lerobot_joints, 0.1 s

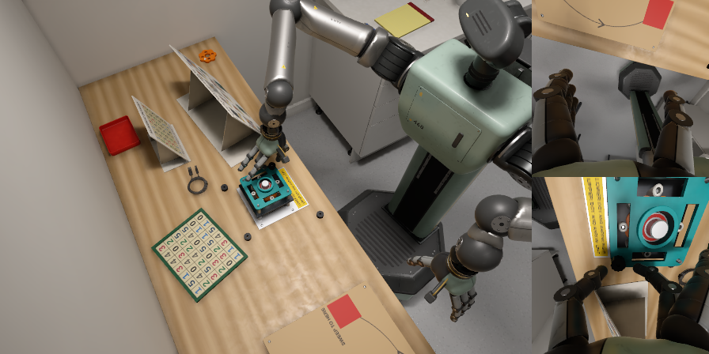R joints 126 56 -128 118 -73 11 152, 476 -316 132, 6 0 -100, 100 -8 6, 37, tips 0 -28 145, 23 103 128, 0 26 147, -23 103 128. L joints 151 47 -132 120 -78 36 -118, 439 282 278, 0 0 -100, 0 -100 0, 126, tips 0 76 145, 23 -74 147, 0 -74 147, -23 -74 147. Torso joints 698. Base. Camera 888 263 1222, -29 -43 -86, -80 61 -4
{"right_j1.pos": 126.1, "right_j2.pos": 56.1, "right_j3.pos": -127.6, "right_j4.pos": 117.7, "right_j5.pos": -73.3, "right_j6.pos": 11.2, "right_j7.pos": 152.2, "right_grip.pos": 29, "right_thumb_x.pos": 0.0, "right_thumb_y.pos": -28.3, "right_thumb_z.pos": 144.8, "right_index_x.pos": 23.0, "right_index_y.pos": 103.1, "right_index_z.pos": 128.5, "right_middle_x.pos": 0.0, "right_middle_y.pos": 26.5, "right_middle_z.pos": 146.7, "right_ring_x.pos": -23.0, "right_ring_y.pos": 103.1, "right_ring_z.pos": 128.5, "left_j1.pos": 150.6, "left_j2.pos": 47.2, "left_j3.pos": -131.8, "left_j4.pos": 119.9, "left_j5.pos": -77.8, "left_j6.pos": 35.9, "left_j7.pos": -118.1, "left_grip.pos": 100, "left_thumb_x.pos": 0.0, "left_thumb_y.pos": 75.7, "left_thumb_z.pos": 144.9, "left_index_x.pos": 23.0, "left_index_y.pos": -74.1, "left_index_z.pos": 146.5, "left_middle_x.pos": 0.0, "left_middle_y.pos": -74.1, "left_middle_z.pos": 146.5, "left_ring_x.pos": -23.0, "left_ring_y.pos": -74.1, "left_ring_z.pos": 146.5, "t1.pos": 698.0, "forward.pos": 0.0, "left.pos": 0.0, "turn_left.pos": 0.0}

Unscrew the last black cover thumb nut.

{"right_j1.pos": 125.5, "right_j2.pos": 56.0, "right_j3.pos": -127.7, "right_j4.pos": 117.7, "right_j5.pos": -72.9, "right_j6.pos": 10.8, "right_j7.pos": 152.1, "right_grip.pos": 29, "right_thumb_x.pos": 0.0, "right_thumb_y.pos": -28.5, "right_thumb_z.pos": 145.2, "right_index_x.pos": 23.0, "right_index_y.pos": 103.4, "right_index_z.pos": 128.3, "right_middle_x.pos": 0.0, "right_middle_y.pos": 26.8, "right_middle_z.pos": 147.4, "right_ring_x.pos": -23.0, "right_ring_y.pos": 103.4, "right_ring_z.pos": 128.3, "left_j1.pos": 150.6, "left_j2.pos": 47.1, "left_j3.pos": -131.9, "left_j4.pos": 119.9, "left_j5.pos": -77.8, "left_j6.pos": 35.9, "left_j7.pos": -118.1, "left_grip.pos": 100, "left_thumb_x.pos": 0.0, "left_thumb_y.pos": 75.8, "left_thumb_z.pos": 144.9, "left_index_x.pos": 23.0, "left_index_y.pos": -74.1, "left_index_z.pos": 146.5, "left_middle_x.pos": 0.0, "left_middle_y.pos": -74.1, "left_middle_z.pos": 146.5, "left_ring_x.pos": -23.0, "left_ring_y.pos": -74.1, "left_ring_z.pos": 146.5, "t1.pos": 698.0, "forward.pos": 0.0, "left.pos": 0.0, "turn_left.pos": 0.0}
